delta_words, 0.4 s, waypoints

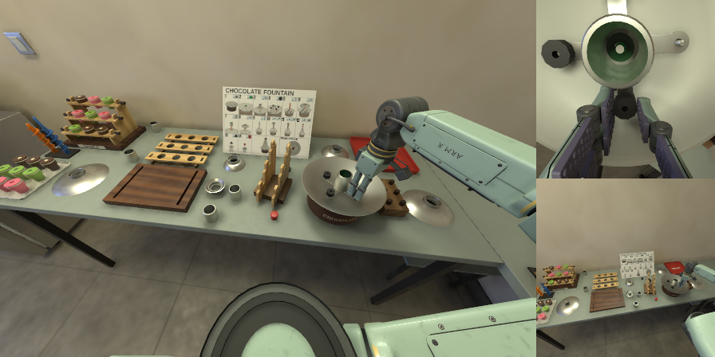R 283 421 366, 0 100 0, 82 0 57, 23. Base. Camera 548, 0 71 70, 100 0 0

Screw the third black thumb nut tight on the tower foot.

R right 1 up 1 ccw 12 open 15 B500500500
